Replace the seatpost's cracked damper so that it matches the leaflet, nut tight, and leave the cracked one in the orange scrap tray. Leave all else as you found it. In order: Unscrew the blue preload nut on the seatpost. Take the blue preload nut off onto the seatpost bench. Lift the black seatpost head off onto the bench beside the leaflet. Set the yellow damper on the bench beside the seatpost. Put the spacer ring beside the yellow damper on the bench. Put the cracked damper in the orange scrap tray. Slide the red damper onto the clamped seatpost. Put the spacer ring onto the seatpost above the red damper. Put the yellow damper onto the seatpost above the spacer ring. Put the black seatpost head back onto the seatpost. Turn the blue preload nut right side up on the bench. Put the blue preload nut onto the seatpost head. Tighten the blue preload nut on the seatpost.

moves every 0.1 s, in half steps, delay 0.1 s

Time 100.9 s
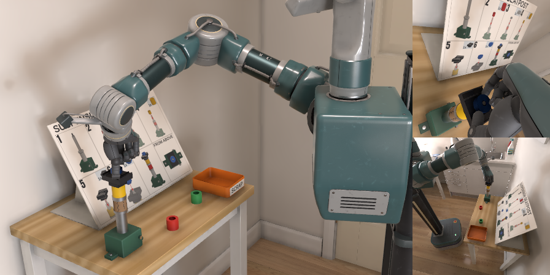C521 R447629524501600500490500600013t517527607i517566608m506544574r490540566l479539560e501560559

Rt500501498i501495497
Rt501511493i503486490m500500497r500500497l500500498
Rt502520488i504479484l501500497
Rt503523488i505478485m500500497r500500497
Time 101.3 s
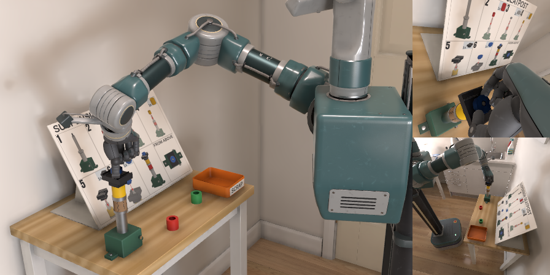C521 R447629524501600500490500600012t518527606i519565608m506544572r490540564l479539558e501560560

Rt502525487i504475484m500500497r500500497l501501497
Rm500500497r500500497
Rm500500497r500500497l500500498
Rm500500497r500500497l500500498
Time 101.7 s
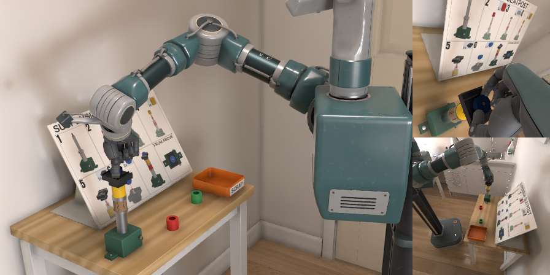C521 R447629524501600500490500600012t517528607i518565609m506544569r490540561l479540555e501560559

hold
Rm500500497r500501497l500501498
hold
R502498498500498500500
R502498498500488500500m500501498r499501499l500501499
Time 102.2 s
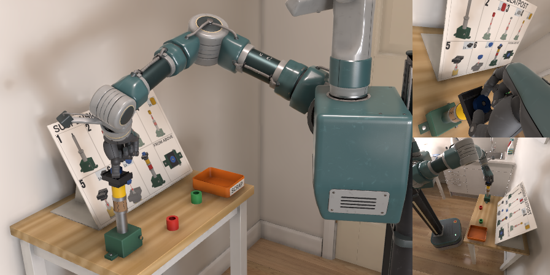C521 R447629524501600500490500600012t517528607i518565609m506544565r490541557l479541552e501560559

R502500498500478500500
R502500498500474500500
R500500498500472500500r500502499
R500500498500474500500
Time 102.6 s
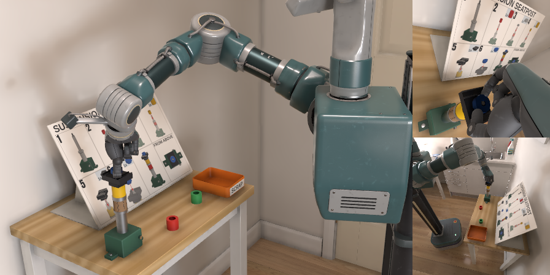C521 R447629524500600500477500597012t520528607i517565609m506545563r490542556l478542551e502559562

R500500498500474500500
R498500498502474500500
R498500498502474500500
R498500498500476500500
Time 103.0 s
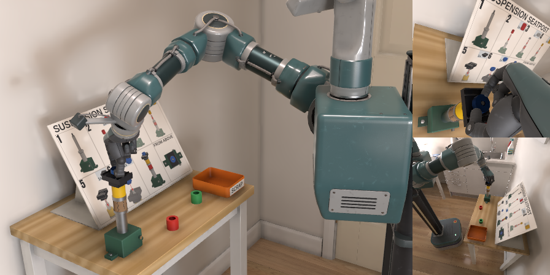C521 R447629524500600500460500592012t521528607i517565609m506545563r490543556l478542551e504559566

R498500498500476500500e511494515
hold
R500500496502494500500
hold
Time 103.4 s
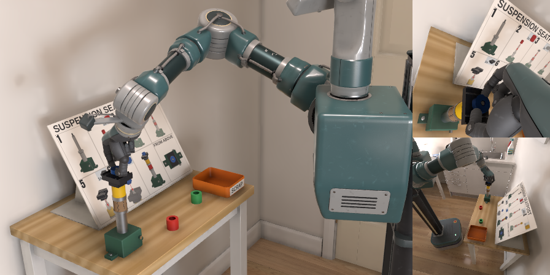C521 R447629524501600500447500585012t521528607i517565609m506545563r490543556l478542551e506558568

hold
R500500498500488500500
R500500498500478500500
R500500498500474500500t498525486i506475482
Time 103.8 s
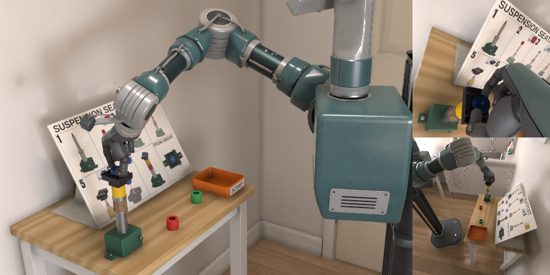C521 R447629524501600500444500583012t521528607i517565609m506545563r490543556l478542551e507558569

R500500498502472500500
R500500498502468500500
R500500498500462500500t499523487i506476483
R500500500500450500500t499521489i505478485
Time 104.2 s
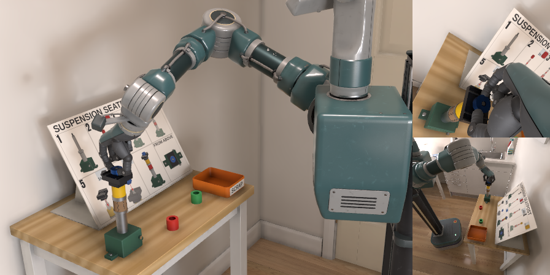C521 R447629524501600500428500570012t518528607i517565609m506545563r490543556l478542551e509558573

R500502500500438500500t499519490i504479487e538510548
R500502500500418500500t499518491i504480488
R500502500500402500500t499517491i503481488
R500502500500402500500i502482489e550526554
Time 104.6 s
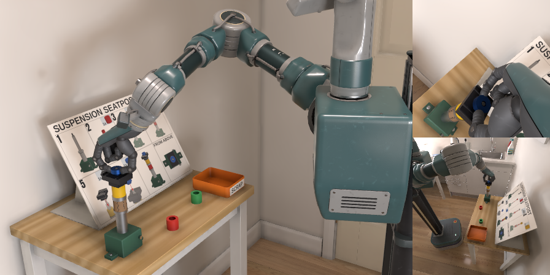C521 R446629524500600500405500530012t517528607i520565609m506545563r490543556l478542551e517561583

R498502500500412500500t500517492
R498502500500418500500t501517491e525524527
R498504502500420500500t501518491i504481488
R496504502500422500500e501554518
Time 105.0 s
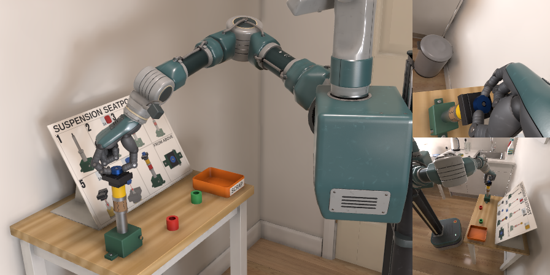C521 R446629524500600501407500464012t517527607i517565609m506545563r490543556l478542551e525566592

R496504500500420498500e485582513
R496504498500414498500
R498504498500408498500t500519490i502480488
R498506498500400498500t499520490
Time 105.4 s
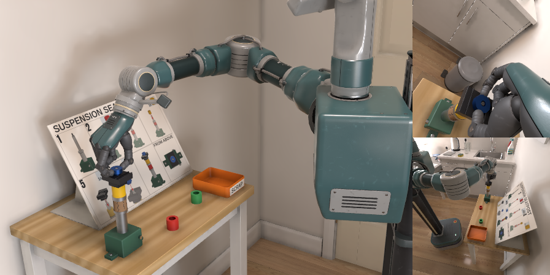C521 R446628524499600501443500418012t518527607i519564608m506545563r490543556l478542551e522579594

R498506496500394498500
R498504496500392496500
R500504496500390496500t500520490e426512420
R500504496500390496500
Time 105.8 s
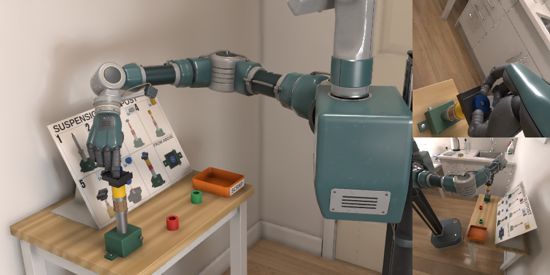C521 R446628524499600500515500401012t518527607i521564608m506545563r490543556l478542551e510587584

R500504496502390498500e432494405
R500504496502390498500e444484405
R500502496502400498500t500514494i500485492e460466416
R500502498502430498500t500503499i500496499e475462441
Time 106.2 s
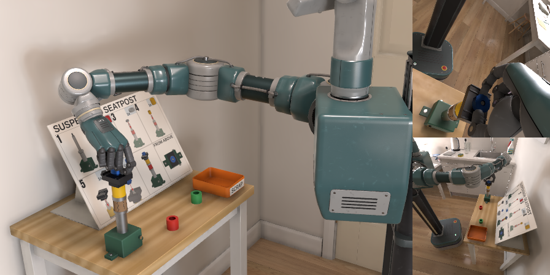C521 R446628524499600499582500442012t518528607i521565608m506545563r490543556l478542551e497585566

R500500498502460498500t500499500i501500500e488466461
R500496498t500498500i501501500
R502490498t499497500i500501500
R504482500502498500500t499496500i500501499e500482494
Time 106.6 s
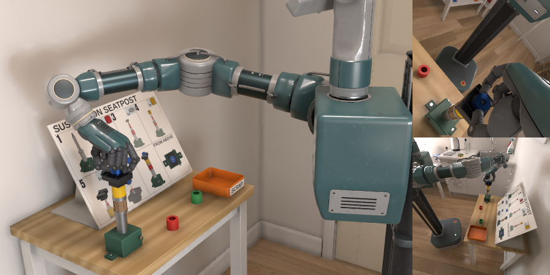C521 R446629523500600499597500474014t518527607i521567609m506545563r490543556l478542551e494579558

R504474502t499494500i499505499m500499503r500499502l500499501e502472492
R504474500t499496500i498506499m500500506r500496504l500499504e502474490
R504482498i497504500m500500506r500499505l500499503e500482490
R502490496i497500500m500500506r500499503l501499505
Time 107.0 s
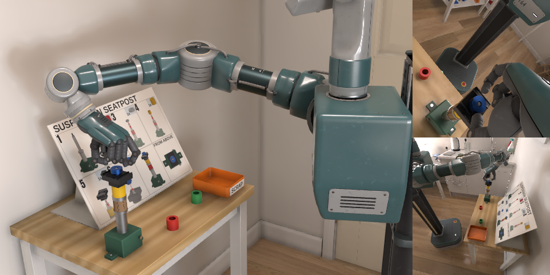C521 R446624524500600499597500475022t517521607i520572608m506544566r490542558l478541553e495574557

Rm500499505r500501504
Rm500499504l501499504
Rr500500503
Rr500500502
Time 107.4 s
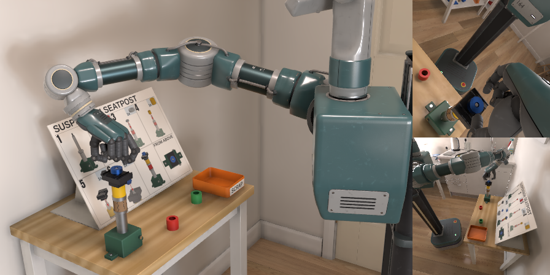C521 R446623524500600500597500475022t517521607i517572608m506543573r490541564l479539559e495572557

Rm500500501
R504500498r500499501
R504500500r500499501
hold
hold
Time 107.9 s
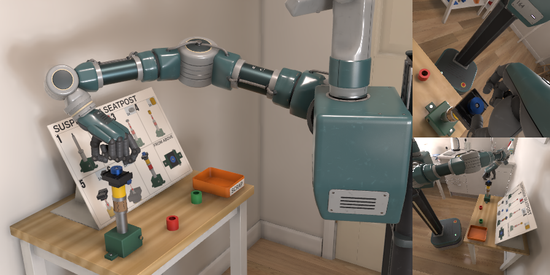C521 R446623524500600500597500475022t517521607i517572608m506543574r490540565l479539559e495572557

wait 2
Rt500497505i500505507m500500506
Rt502488514i501516515m499504525
Rt502476517i503527515m499535546
Rt499473510i504526507m500559541
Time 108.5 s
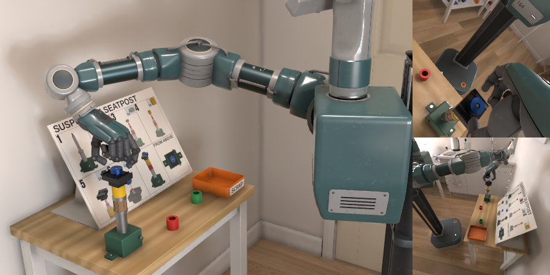C521 R446623524500600500597500475036t518513617i517585621m505544593r490540566l479539559e495572557

Rt497480502i506514501m501548522
Ri505505499m501529503
Ri503501500m501513500
hold
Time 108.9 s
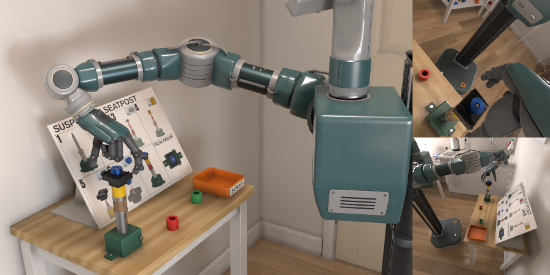C521 R446623524500600500597500475096t516489623i523605624m506601625r490540566l479539559e495572557

R502500496500504500500t499508501i500492501m500494500
R504500496500514500500t499513501i500488501m500489499
R504500498500534500500t500514501i500488501m500489500
R504502500500568502500t500512500i500488500m500489500e522500549
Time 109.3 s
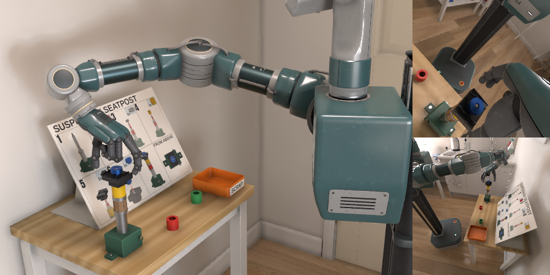C521 R446624524500600500595500468082t515499624i524596625m506597625r490540566l479539559e495572558

R502502500500596502500t500512500i500488500m500488500
R502502500498608502500t500513500i500490500m500488500
R502502498498610502500t500512500i500489500m500488500
R502500498498610502500t500510500i500488500m500488500
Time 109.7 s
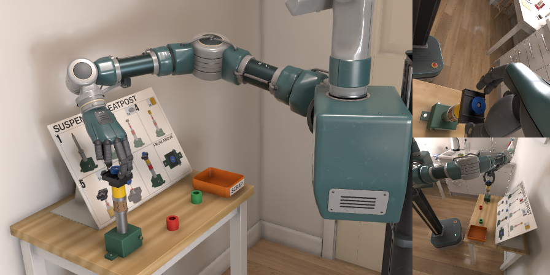C521 R446624524500600500553500415053t515514625i524582626m506582625r490540566l479539559e503572572

R502498496498610502500t500501500i500499500m500499500e573480571
R500500498500610502500t500506499i500496499m500496499r500500499l500500499
R500500498500608502500t501508498i500496499m500495499r500500497l500500497e568454539
R502498498498598504500
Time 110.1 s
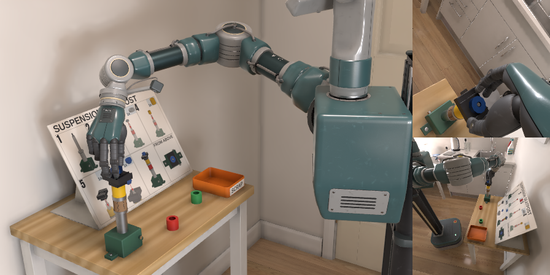C521 R447624524501600501475501403038t515521624i524575625m506575625r490540565l479539559e518568587

R502498498500590504500t500503500m500498500r500500497l501500497e544424496
R502498498500580502500t500503500i500497500m500497500r500501498l501501498
R500496496500568502500t499495502i500501501m500501501r500501500l501500500e518404451
R500498496500560502500t499495501i500501501r500500505l500500503
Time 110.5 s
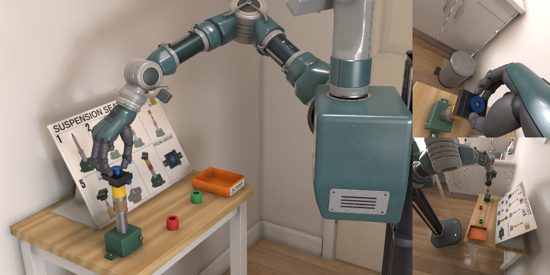C521 R447625524500600501422500437027t516527623i524570625m506570625r490541561l479540555e527553587

R502496498500558502500l500500503e506414424
R504498498498558500500r500500502l500500503
R504498498498560500500r500500501
R500500498500560500500e487486469
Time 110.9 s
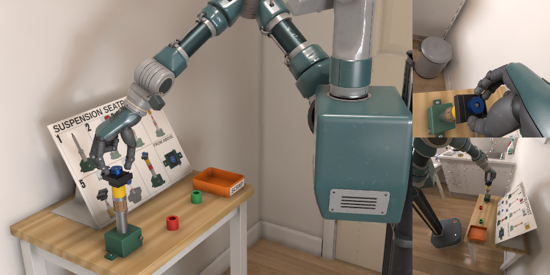C521 R447625524500600500403500475034t515522624i524571626m506572625r490540566l479539559e529535573

R500500496500564500500e479504481
R500502494500582500500e463522488
R500500496500602502500e444540489
R500500496500610502500e429556487
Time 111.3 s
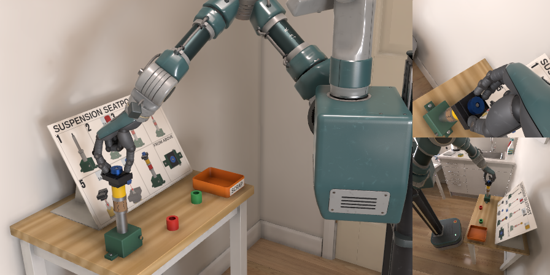C521 R447625524500600501404500529034t515522624i524571626m506572625r490540566l479539559e525535568

R500500496500610500500e425560475
R502500496500610500500
R502500496500610500500
R504498496500610500500e445536441
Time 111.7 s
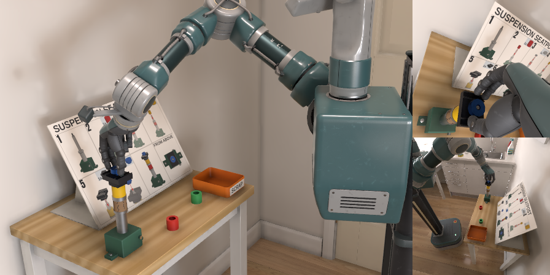C521 R446625524500600500454500589034t515522624i524571626m506572625r490540566l479539559e511545561

R504500496498610500500
R502502500498610500500
R502500498500604500500t500501500i500498500m500499500e468532454
R502500496500584500500t501506499i500496499m500497499r500500499l500500499
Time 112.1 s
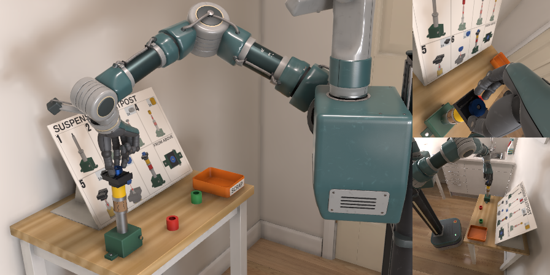C521 R446625524501600500533500594034t515522624i524571626m506572625r490540566l479539559e501552550

R502498496500558500500t500501500i500499500m500499500l500499500
R502500498500528500500m500499500l500500501
Rt500499500i500501500l500500501
hold
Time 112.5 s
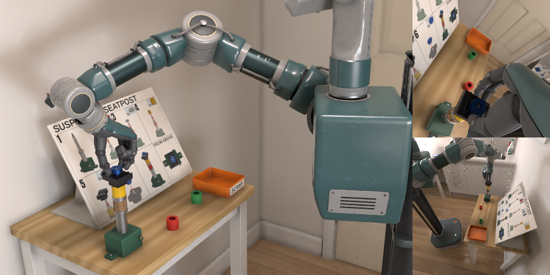C521 R446625524501600500564500577030t515524624i524569626m506570625r490540566l479539560e497556546

R502498498t500503500i500495500m500496500
Rt500504500m500495500
Ri500495500m500495500
Rt500499500i500499500m501500500
Rt500504499i500498499m500498499l500500499
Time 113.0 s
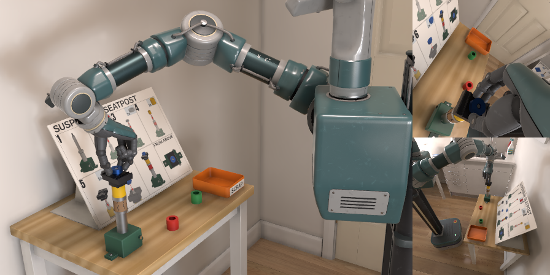C521 R446625524501600500564500577024t515526624i524564626m507566625r490540566l479539560e497556546

Rt501510498i499496499m500496498r500500497l501500497
Rt501514496i499494498m499494497
Rt501513497r500500497l501501497
R502498498500494500500t501513497i499493498m500494498r500500497l501500497
R502498498500474500500t501510498i499495499m500495499l500500498
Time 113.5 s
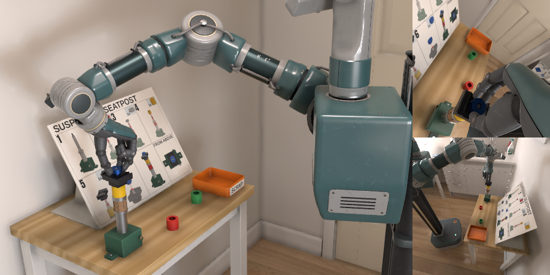C521 R446625524501600500563500577021t515528624i524563625m506565624r491540562l479540556e497556546

R502498498500446500500t500508498m500496499r500500497l500500498e514478509
R502498498500418500500i500496499l500500498
R502500498502400500500t500509498r499501497l500501498
R502500498502392500500l500501498e536470548
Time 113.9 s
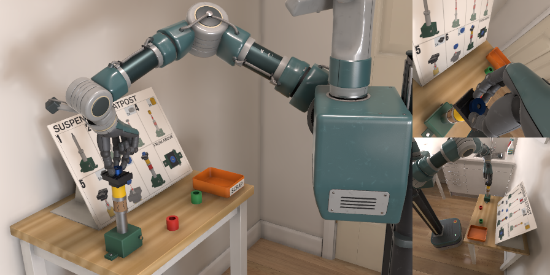C521 R446625524501600499522500597021t515528624i524563625m506564625r491540559l479539554e500552548

R502500498500392498500t500511498i499495499
R502500498500392498500t500513497m500495499r500501499l500501499e545486570
R502500498500392500500t500514496i499494498m500495498l500501499
R504500500500392500500r500501499e554506587
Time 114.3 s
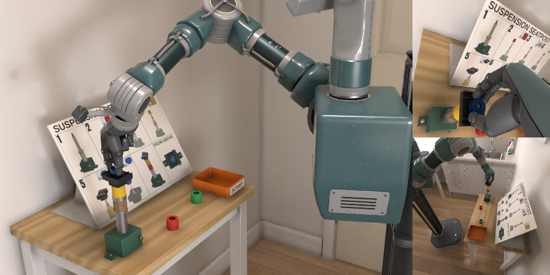C521 R446625524501600500445500584021t516528624i524563625m506564625r490541557l478541552e508547561

R502502500500390498500t500513496r500501499
R502502500500390498500r500501499e556532589
R502502500500396500500
R502502500500406500500
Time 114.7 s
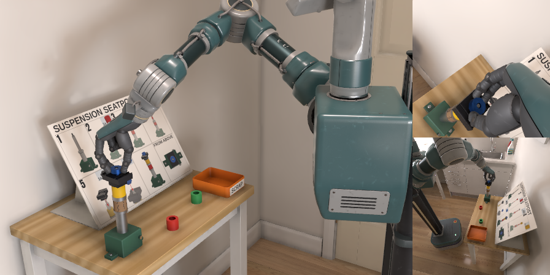C521 R447625524501600501402501518020t516529624i524564625m506564625r490542556l478541551e520550579

R502504500500416500500
R500504500498420500500e522542539
R500504500498424498500e508558534
R500504500498426498500e495586532
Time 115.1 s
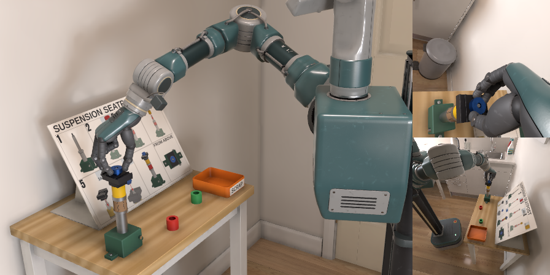C521 R447624524499600501410500457020t516529624i524564625m506565625r490542556l478541551e527559590

R500506500500422498500e483606525
R500506498500416498500e468614509
R500506498500408496500e455602488
R500506498498400496500
